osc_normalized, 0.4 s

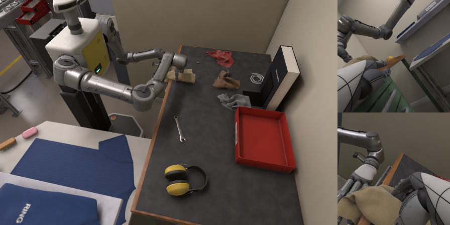R 562 178 938, -9 0 -100, 1 100 0, 72, tips 11 7 134, 25 95 135, 6 95 135, -11 95 132. L 447 194 810, 15 -62 -77, -18 74 -64, 38, tips 31 -105 101, 29 -152 108, 5 -165 110, -19 -157 105. Base. Camera 727 -835 1820, -14 61 -78, 98 21 -1

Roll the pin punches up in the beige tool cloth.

[0.000, 0.000, 0.000, 0.000, 0.000, 0.000, 0.09, 0.004, 0.098, -0.006, -0.006, -0.056, 0.000, 0.000, -0.029, -0.001, 0.000, -0.034, -0.003, 0.000, 0.000, 0.000, 0.000, 0.000, 0.000, 0.26, 0.000, 0.000, 0.000, 0.000, 0.000, 0.000, 0.000, 0.000, 0.000, 0.000, 0.000, 0.000, 0.000, 0.000, 0.000]
